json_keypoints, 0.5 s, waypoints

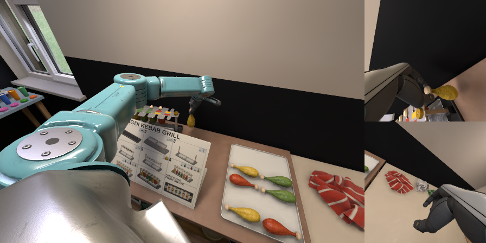R 492 -371 333, 0 -1 -100, 100 1 0, 26, tips 15 18 125, 15 75 125, 7 44 74. L 541 528 187, -22 22 -95, -68 -74 -1, 9, tips 16 -30 124, 15 -62 125, 7 -45 63. Base. Head 50 40. Camera 97 66 637, 49 59 -64, 77 -64 0
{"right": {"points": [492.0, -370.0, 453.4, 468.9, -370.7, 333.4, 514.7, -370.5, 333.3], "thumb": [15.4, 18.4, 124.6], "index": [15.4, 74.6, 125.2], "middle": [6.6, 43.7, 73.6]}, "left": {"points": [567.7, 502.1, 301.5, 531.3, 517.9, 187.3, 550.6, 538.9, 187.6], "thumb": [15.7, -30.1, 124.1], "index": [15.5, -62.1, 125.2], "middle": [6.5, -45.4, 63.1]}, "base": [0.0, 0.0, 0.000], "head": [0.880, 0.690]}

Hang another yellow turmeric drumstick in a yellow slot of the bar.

{"right": {"points": [492.1, -370.0, 453.3, 468.9, -370.8, 333.4, 514.7, -370.5, 333.3], "thumb": [15.5, 18.4, 124.7], "index": [15.3, 74.7, 125.2], "middle": [6.6, 43.7, 73.8]}, "left": {"points": [535.2, 607.6, 300.4, 501.3, 627.5, 186.5, 514.6, 642.5, 187.0], "thumb": [16.4, -36.8, 122.1], "index": [16.2, -55.9, 123.6], "middle": [6.5, -45.4, 63.0]}, "base": [0.0, 0.1, 0.000], "head": [0.878, 0.690]}
